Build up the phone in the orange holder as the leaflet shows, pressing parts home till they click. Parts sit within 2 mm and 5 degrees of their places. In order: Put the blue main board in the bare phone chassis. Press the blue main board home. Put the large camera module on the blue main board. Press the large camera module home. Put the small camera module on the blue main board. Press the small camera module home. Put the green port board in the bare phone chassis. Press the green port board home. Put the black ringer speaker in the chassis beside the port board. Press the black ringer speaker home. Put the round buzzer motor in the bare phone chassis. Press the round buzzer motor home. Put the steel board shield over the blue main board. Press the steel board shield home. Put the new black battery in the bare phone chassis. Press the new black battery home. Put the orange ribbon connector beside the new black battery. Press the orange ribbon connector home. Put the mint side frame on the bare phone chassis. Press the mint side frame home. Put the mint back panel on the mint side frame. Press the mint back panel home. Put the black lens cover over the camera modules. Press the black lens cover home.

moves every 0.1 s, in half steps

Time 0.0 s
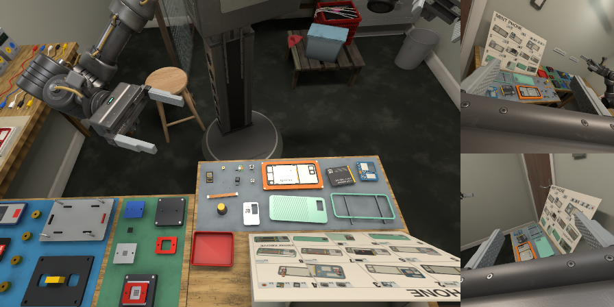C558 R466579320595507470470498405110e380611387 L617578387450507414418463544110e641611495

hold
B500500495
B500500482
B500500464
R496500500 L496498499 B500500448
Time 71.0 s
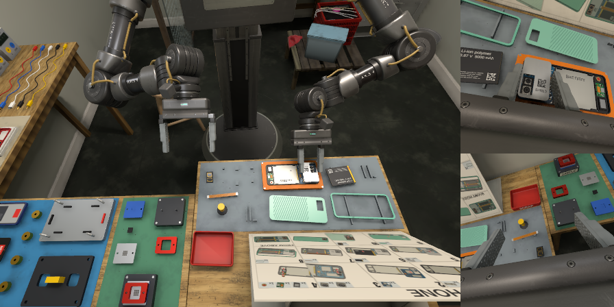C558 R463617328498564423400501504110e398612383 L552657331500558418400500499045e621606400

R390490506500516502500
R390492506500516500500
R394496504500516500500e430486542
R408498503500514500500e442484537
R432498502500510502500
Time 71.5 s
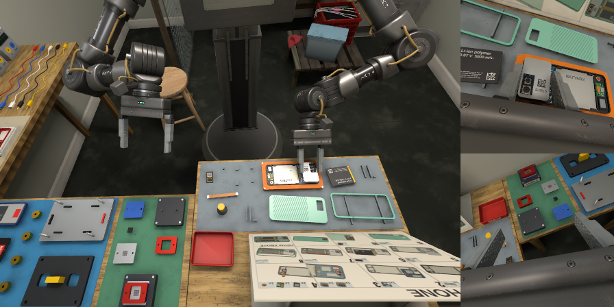C558 R436615329488564425401501517110e379609394 L552657331500558418400500499045e621606400

R464498500
R488500499
hold
hold
L498508500
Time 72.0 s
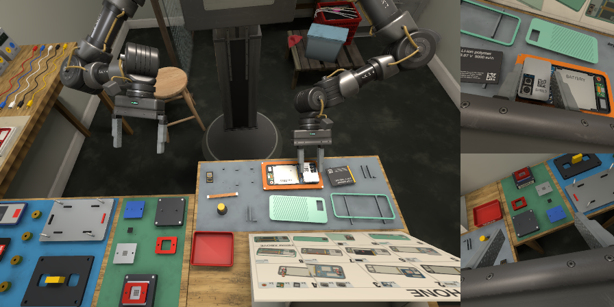C558 R433615329486564425402500518110e377609396 L552657331500557418400500499045e621606400

L498514500500500498505
hold
hold
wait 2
L498498500
L500494500
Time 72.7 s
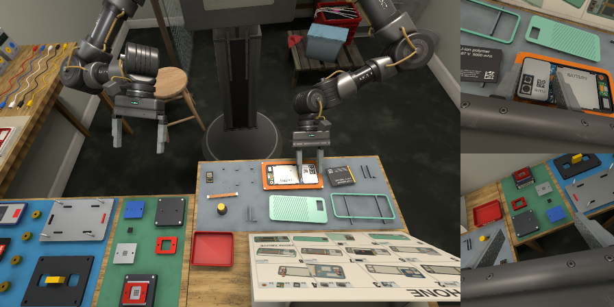C558 R433615329486564425402500518110e377608396 L552658331501558418400501499050e620607400

L500494500
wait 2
L500500500500500500460
L500500500500500500460
L500500500500500500460
L500500500500500500460
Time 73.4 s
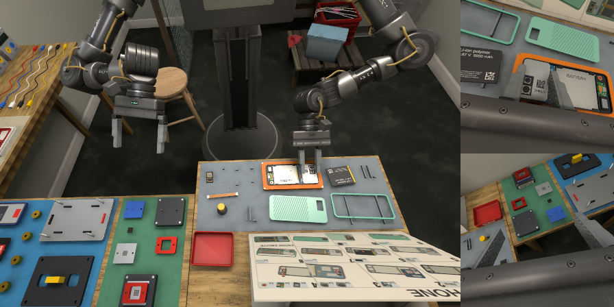C558 R433615329486564425402500518110e377608396 L552658331501558418400501499028e620606400

L500500500500500500472
hold
hold
hold
hold
L500504498
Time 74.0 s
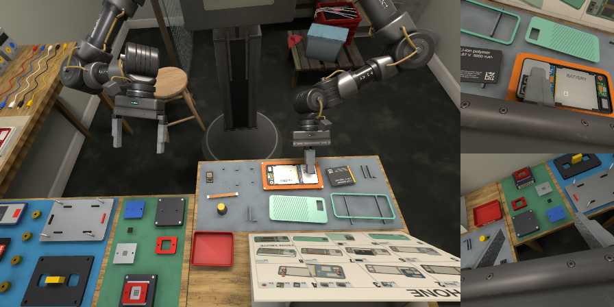C558 R433615329486564425402500518110e377608396 L552658331501558418400501499000e620606400

L500510498
L500512498
L502514502
L502520504
L504524504
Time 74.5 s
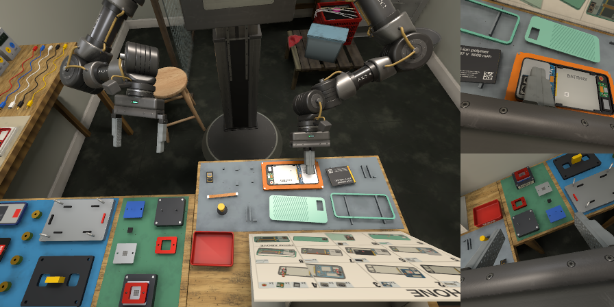C558 R433615330486564425402500518110e377608396 L552659330501556417400500499000e620607400

L504528504
L504532504
hold
hold
hold
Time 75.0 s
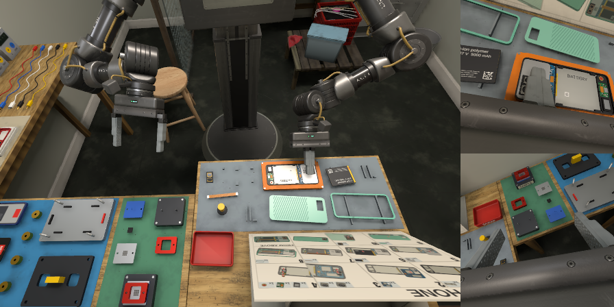C558 R433615330486564424402500518110e377608396 L552659330500555416400499499000e619607399

L516506501506498498500
L532482500506496500500
L565476491508490500500
L586482497512488501540
L592496499514486501540
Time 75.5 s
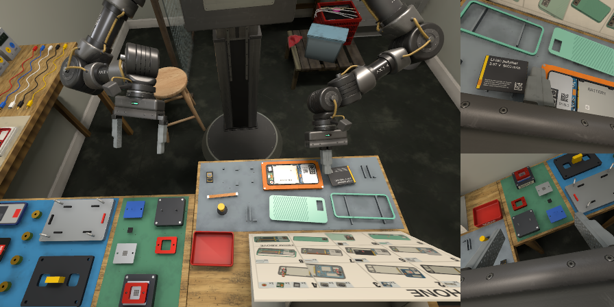C558 R433615329486564425402500518110e377609396 L567656329506560420400499492004e628605407

L582508498512488499540
L556516497508492498540
R500502498 L528518497506496500540
L510510499502498500540
L502504502500500500531
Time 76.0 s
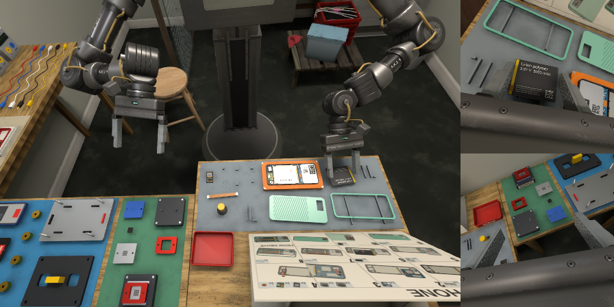C558 R433615329486564425402500518110e377608396 L577659328510564424401500486076e633605414

hold
hold
hold
hold
L500508500
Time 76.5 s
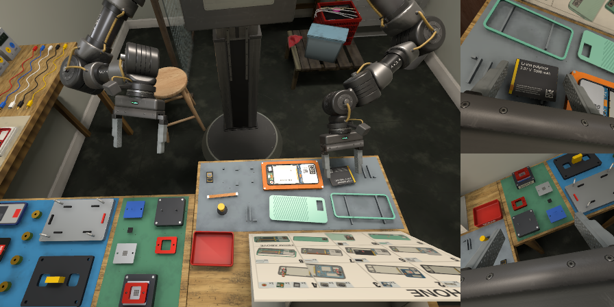C558 R433615329486564425402500518110e377608396 L577659329510564424401500486086e633605414

L500516500500500498486
L500514500
hold
hold
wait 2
L494488500
